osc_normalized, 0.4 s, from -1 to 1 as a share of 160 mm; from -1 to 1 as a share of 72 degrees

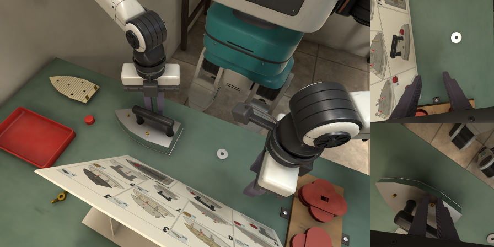R 401 -117 55, 4 2 -100, -54 84 0, 15. L 458 187 114, 0 -1 -100, -99 -14 0, 46. Base. Camera 666 118 580, -46 -24 -86, -52 85 4

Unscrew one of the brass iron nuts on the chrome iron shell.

[0.000, 0.020, 0.000, 0.001, 0.008, -0.253, 0.76, 0.000, 0.000, 0.000, 0.000, 0.000, 0.000, 0.28, 0.000, 0.000, 0.000]
